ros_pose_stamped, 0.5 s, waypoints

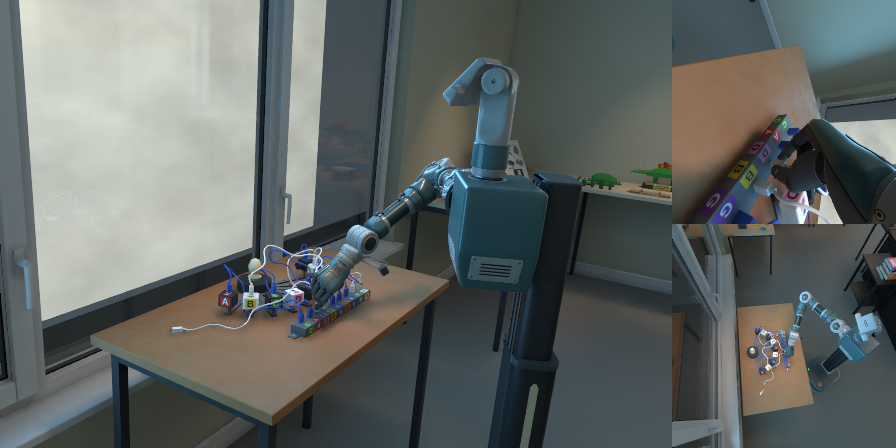R 415 -286 55, 44 -21 -87, 31 95 -7, 0, tips 18 36 124, 16 56 126, 7 45 62, -10 43 56, -22 42 51. Base. Camera 281 1247 714, 6 -96 -26, -99 -8 7
pose: {position: {x: 0.4152, y: -0.2862, z: 0.0554}, orientation: {x: 0.144, y: 0.957, z: -0.072, w: 0.242}}
gripper: {position: 0.0002}
thumb: {thumb_x: 0.0183, thumb_y: 0.0356, thumb_z: 0.1245}
index: {index_x: 0.0159, index_y: 0.0563, index_z: 0.1257}
middle: {middle_x: 0.0069, middle_y: 0.0454, middle_z: 0.0622}
ring: {ring_x: -0.0098, ring_y: 0.0434, ring_z: 0.0556}
little: {little_x: -0.0219, little_y: 0.0419, little_z: 0.0508}
base: {forward: 0.0000, left: 0.0000, turn_left: 0.000}

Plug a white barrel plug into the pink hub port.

pose: {position: {x: 0.4088, y: -0.2874, z: 0.0428}, orientation: {x: 0.144, y: 0.958, z: -0.076, w: 0.234}}
gripper: {position: 0.0000}
thumb: {thumb_x: 0.0193, thumb_y: 0.0666, thumb_z: 0.1105}
index: {index_x: 0.0229, index_y: 0.0253, index_z: 0.1097}
middle: {middle_x: 0.0068, middle_y: 0.0453, middle_z: 0.0624}
ring: {ring_x: -0.0103, ring_y: 0.0430, ring_z: 0.0554}
little: {little_x: -0.0212, little_y: 0.0411, little_z: 0.0513}
base: {forward: -0.0001, left: -0.0001, turn_left: 0.000}
